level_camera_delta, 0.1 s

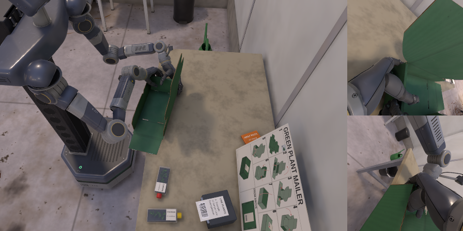R -81 1076 932, 50 86 -8, 16 0 99, 18, tips 14 31 123, 21 64 124, 4 64 124, -12 63 122, -28 65 109. L -3 1066 891, -24 27 -93, -88 -47 9, 96, tips 22 9 122, 24 -97 127, 7 -106 126, -10 -40 66, -21 -39 59. Base. Camera 1119, 1 83 55, 100 -1 0

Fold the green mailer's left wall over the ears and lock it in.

R501504501500500501485t504511498i500493498m500499499r500500500l500500500 L499519498500500501497t491498501i499501500m500500500r501499500l500500500
